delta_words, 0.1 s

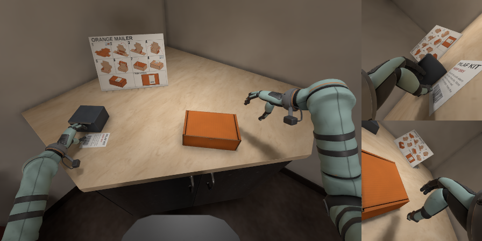R 273 360 379, -13 97 22, -48 -25 84, 63, tips 12 1 105, 17 77 105, 3 77 105. L -432 500 376, 2 73 68, -1 68 -73, 27, tips 13 -18 105, 17 -60 105, 4 -56 104. Base. Head 0 45. Camera 533, 0 74 67, 100 0 0

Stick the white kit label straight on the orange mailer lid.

R down 1 away 2 tipaway 0t500500500i499500501m501500500 L down 1 away 5 tipnear 1 open 4t501500500i500500500m499493501 B500500500
